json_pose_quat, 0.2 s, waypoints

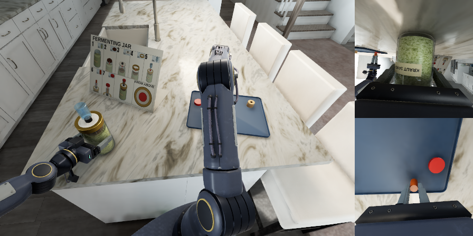R 513 -584 49, 6 -6 -100, 64 77 -1, 22. L 534 1 81, 58 -74 -34, 79 61 0, 94. Base. Head -34 48. Camera 39 -45 618, 55 -37 -75, -56 -83 0
{"right": {"position": [0.513, -0.584, 0.049], "rotation": [0.038, 0.341, 0.939, -0.017], "gripper": 0.022}, "left": {"position": [0.534, 0.001, 0.081], "rotation": [0.515, 0.360, 0.735, -0.253], "gripper": 0.094}, "base": [0.000, 0.000, 0.000], "head": [-0.592, 0.839]}

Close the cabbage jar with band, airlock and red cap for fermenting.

{"right": {"position": [0.514, -0.569, 0.089], "rotation": [0.039, 0.305, 0.951, -0.016], "gripper": 0.012}, "left": {"position": [0.534, 0.000, 0.081], "gripper": 0.085}, "head": [-0.589, 0.839]}
